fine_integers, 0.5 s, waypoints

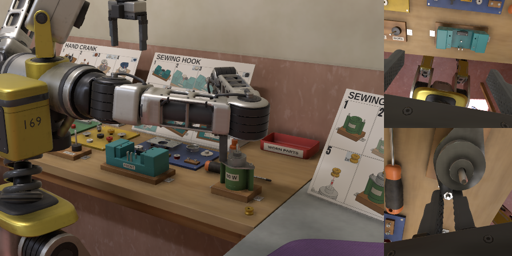R 376 -276 99, 0 0 -100, -80 -60 -1, 14. L 347 52 367, 0 0 -100, 0 -100 0, 110. Base. Camera -675 -1096 608, 71 63 -31, 66 -75 0
37608,-27554,9924,-28078,13967,-18,1401,34660,5196,36696,31406,29,13,11000,0,0,0

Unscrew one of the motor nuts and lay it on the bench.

37595,-27547,9857,-29288,11213,-6,1,34612,5148,36688,31409,28,17,11000,-45,-1,0
